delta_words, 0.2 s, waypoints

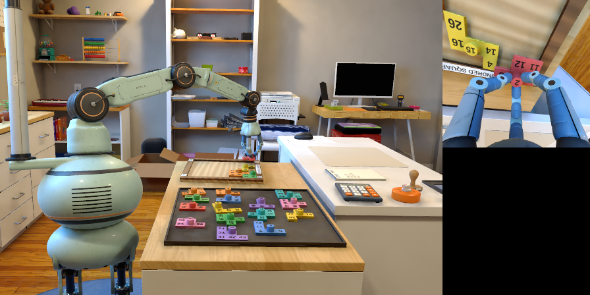R 145 412 1810, 8 100 5, 29 -7 95, 16, tips 0 -16 146, 15 9 146, -13 7 146. Base. Camera 1197, 0 21 98, 100 -2 0

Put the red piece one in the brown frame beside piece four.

R right 1 down 2 tipaway 5 ccw 1 tipleft 7 close 14t500505498i492495496m506497497 B500500500
